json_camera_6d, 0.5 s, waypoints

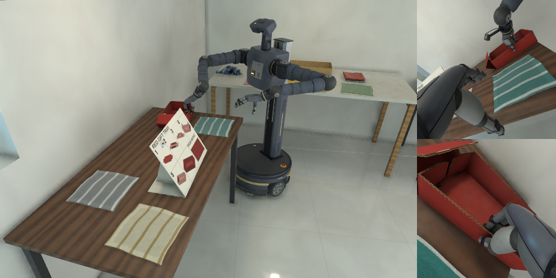R -135 -186 2068, 1 86 50, -100 -2 5, 0, tips 16 39 124, 21 53 125, 4 52 125, -13 51 120, -28 50 109. L 230 -190 1837, -40 75 52, 90 43 7, 96, tips 15 12 123, 21 -105 124, 4 -106 125, -13 -106 121, -28 -103 103. Base. Camera 1703, -1 -87 -50
{"right": {"position": [-0.135, -0.186, 2.068], "rotation": [-0.055, 0.504, -0.862, -0.998, -0.016, 0.055], "gripper": 0.000, "thumb": [0.016, 0.039, 0.124], "index": [0.021, 0.053, 0.125], "middle": [0.004, 0.052, 0.125], "ring": [-0.013, 0.051, 0.120], "little": [-0.028, 0.050, 0.109]}, "left": {"position": [0.230, -0.190, 1.837], "rotation": [0.167, -0.494, 0.853, 0.899, 0.431, 0.074], "gripper": 0.096, "thumb": [0.015, 0.012, 0.123], "index": [0.021, -0.105, 0.124], "middle": [0.004, -0.106, 0.125], "ring": [-0.013, -0.106, 0.121], "little": [-0.028, -0.103, 0.103]}, "base": [0.000, 0.000, 0.000]}

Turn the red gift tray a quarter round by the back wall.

{"right": {"position": [-0.199, -0.217, 2.126], "rotation": [0.521, 0.423, -0.742, -0.853, 0.271, -0.445], "gripper": 0.000, "thumb": [0.015, 0.056, 0.118], "index": [0.020, 0.044, 0.122], "middle": [0.005, 0.046, 0.123], "ring": [-0.013, 0.050, 0.120], "little": [-0.028, 0.050, 0.109]}, "left": {"position": [0.231, -0.190, 1.838], "rotation": [0.167, -0.493, 0.854, 0.899, 0.431, 0.073], "gripper": 0.096, "thumb": [0.015, 0.012, 0.123], "index": [0.021, -0.106, 0.124], "middle": [0.004, -0.107, 0.125], "ring": [-0.013, -0.107, 0.121], "little": [-0.028, -0.105, 0.102]}, "base": [0.000, 0.000, 0.000]}
